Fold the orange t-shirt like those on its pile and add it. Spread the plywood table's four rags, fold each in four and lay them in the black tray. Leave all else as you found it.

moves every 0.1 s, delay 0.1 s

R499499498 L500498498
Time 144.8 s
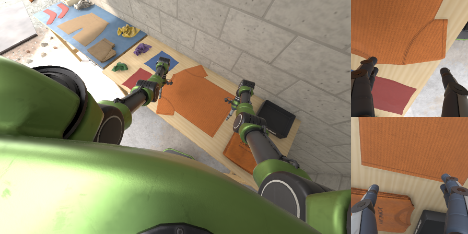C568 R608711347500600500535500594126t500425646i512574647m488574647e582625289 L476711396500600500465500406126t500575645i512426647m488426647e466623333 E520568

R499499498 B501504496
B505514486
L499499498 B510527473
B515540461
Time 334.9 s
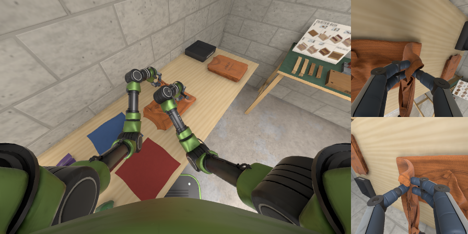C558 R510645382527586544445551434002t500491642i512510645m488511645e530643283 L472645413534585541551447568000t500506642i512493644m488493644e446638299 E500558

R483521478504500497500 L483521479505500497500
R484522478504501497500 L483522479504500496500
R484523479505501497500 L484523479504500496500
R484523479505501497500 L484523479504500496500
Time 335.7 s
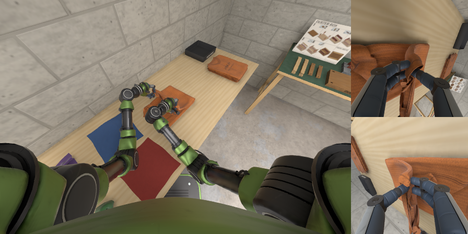C558 R500659370532579552447561440002t500492642i512510645m488511645e531648271 L462659401540577549547437562000t500506642i512493644m488493644e442648281 E500558

R485525480505501498500 L486524481504500497500
R486525480505501498500 L486524482504500497500
R487525481505501498500 L487525482504500496500
R487524482505500498500 L488524483504500496500
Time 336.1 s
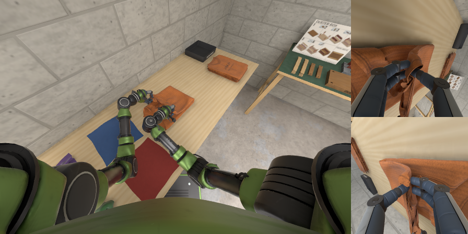C558 R495668363535575557449566445002t500492642i512509645m488511645e531650266 L456668395544573553544432558000t500506642i512493644m488493644e441652271 E500558

R489522484504500499500 L490521485504500497500
R491517487504500499500 L492516488503500498500
R495511491 L495510492502500499500
hold
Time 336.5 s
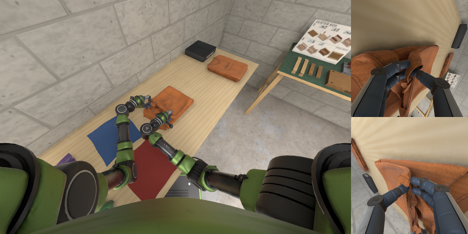C558 R491673360536572560449569448002t500492642i512509645m488511645e531650264 L454673391546570555542429556000t500506642i512493644m488493644e441653267 E500558

R500502498
hold
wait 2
L501499499
hold
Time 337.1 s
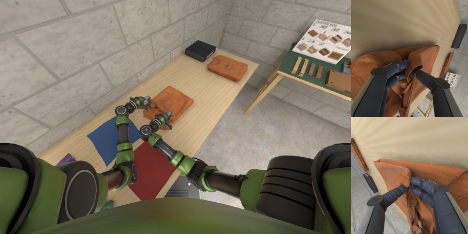C558 R491675359536571560450569448002t500492642i512509645m488511645e531650264 L453674391546570555542428556000t500506642i512493644m488493644e441653266 E500558

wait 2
R500500497 L500500498
R498501495501500501500 L498501496501500500500
R496503492502501501500 L496502493501500499500
R494504489503501502500 L494503491
R492504488504500502500 L493503489501500499500
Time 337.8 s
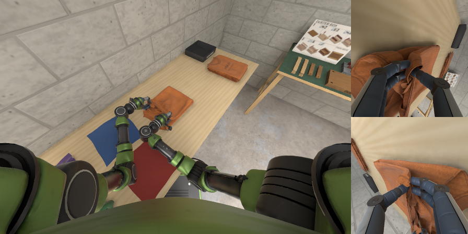C558 R490675358536571561449569449002t500492642i512509645m488511645e531650263 L452675390546569556541428555000t500506642i512493644m488493644e441653265 E500558

R492504487504500502500 L493504489501500499500
R492505487504500502500 L492504489502500499500
R492505487504501502500 L493504489
R493504489 L494503490
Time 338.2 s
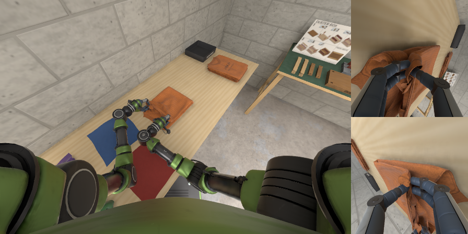C558 R487677354535569563447570452002t500492642i512509645m488511645e530650262 L450676387547568557541426554000t500506642i512493644m488493644e441654263 E500558

R495503492503500502500 L495502492501500499500
R497501494502500501500
hold
R500500498
